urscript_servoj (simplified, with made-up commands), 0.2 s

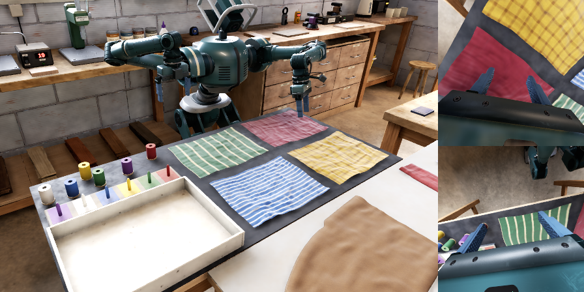R joints 45 111 -16 125 -59 105 -152, 251 -401 186, 0 0 -100, 0 100 0, 110. L joints 102 21 -91 89 88 -91 -90, 518 63 101, 23 4 -97, 38 -92 5, 69. Torso joints 243. Base. Camera 1316 -977 651, -69 52 -50, 59 81 2
right: servoj([0.7813, 1.9397, -0.2812, 2.1798, -1.0373, 1.8314, -2.6552])
right: rq_move(0)
left: servoj([1.7853, 0.3733, -1.5906, 1.5553, 1.5343, -1.5832, -1.5663])
left: rq_move(94)
set_torso([0.243])
set_base([0.000, 0.000, 0.0000])

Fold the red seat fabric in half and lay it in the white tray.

left: servoj([1.7756, 0.3646, -1.5924, 1.5668, 1.4969, -1.5500, -1.6934])
